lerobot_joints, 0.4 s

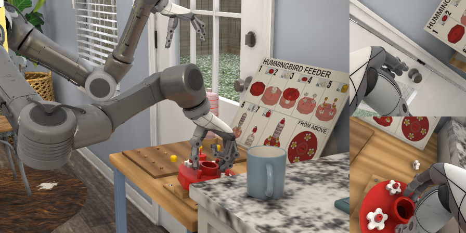R joints 28 60 -29 113 53 -74 42, 619 -355 76, -16 9 -98, 99 6 -15, 52, tips 13 17 134, 25 85 136, 7 85 135, -11 44 71. L joints 54 1 -1 105 -16 -111 -2, 698 212 312, 18 27 -95, -98 3 -18, 104, tips 9 10 133, 25 -112 135, 6 -113 135, -11 -113 131. Torso joints 725. Base. Camera 280 -1519 508, 21 95 -25, 98 -22 -1
{"right_j1.pos": 27.8, "right_j2.pos": 60.1, "right_j3.pos": -29.1, "right_j4.pos": 112.8, "right_j5.pos": 52.6, "right_j6.pos": -74.5, "right_j7.pos": 42.5, "right_grip.pos": 50, "right_thumb_x.pos": 13.1, "right_thumb_y.pos": 17.0, "right_thumb_z.pos": 134.0, "right_index_x.pos": 25.3, "right_index_y.pos": 85.1, "right_index_z.pos": 135.6, "right_middle_x.pos": 6.5, "right_middle_y.pos": 84.8, "right_middle_z.pos": 135.1, "right_ring_x.pos": -10.6, "right_ring_y.pos": 43.6, "right_ring_z.pos": 71.2, "left_j1.pos": 54.1, "left_j2.pos": 1.4, "left_j3.pos": -0.7, "left_j4.pos": 105.3, "left_j5.pos": -16.3, "left_j6.pos": -111.3, "left_j7.pos": -1.5, "left_grip.pos": 100, "left_thumb_x.pos": 8.8, "left_thumb_y.pos": 9.9, "left_thumb_z.pos": 133.1, "left_index_x.pos": 24.9, "left_index_y.pos": -112.5, "left_index_z.pos": 134.8, "left_middle_x.pos": 6.5, "left_middle_y.pos": -112.5, "left_middle_z.pos": 135.3, "left_ring_x.pos": -11.4, "left_ring_y.pos": -113.2, "left_ring_z.pos": 131.3, "t1.pos": 724.7, "forward.pos": 0.0, "left.pos": 0.0, "turn_left.pos": 0.0}

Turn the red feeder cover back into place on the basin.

{"right_j1.pos": 27.5, "right_j2.pos": 59.9, "right_j3.pos": -29.2, "right_j4.pos": 112.9, "right_j5.pos": 52.2, "right_j6.pos": -74.2, "right_j7.pos": 42.6, "right_grip.pos": 43, "right_thumb_x.pos": 14.1, "right_thumb_y.pos": 22.0, "right_thumb_z.pos": 134.0, "right_index_x.pos": 25.3, "right_index_y.pos": 81.1, "right_index_z.pos": 135.6, "right_middle_x.pos": 6.5, "right_middle_y.pos": 80.8, "right_middle_z.pos": 135.1, "right_ring_x.pos": -10.6, "right_ring_y.pos": 43.5, "right_ring_z.pos": 71.3, "left_j1.pos": 54.1, "left_j2.pos": 1.4, "left_j3.pos": -0.7, "left_j4.pos": 105.3, "left_j5.pos": -16.3, "left_j6.pos": -111.2, "left_j7.pos": -1.5, "left_grip.pos": 100, "left_thumb_x.pos": 8.8, "left_thumb_y.pos": 9.9, "left_thumb_z.pos": 133.1, "left_index_x.pos": 24.9, "left_index_y.pos": -112.5, "left_index_z.pos": 134.8, "left_middle_x.pos": 6.5, "left_middle_y.pos": -112.5, "left_middle_z.pos": 135.3, "left_ring_x.pos": -11.4, "left_ring_y.pos": -113.2, "left_ring_z.pos": 131.3, "t1.pos": 724.8, "forward.pos": 0.0, "left.pos": 0.1, "turn_left.pos": 0.0}
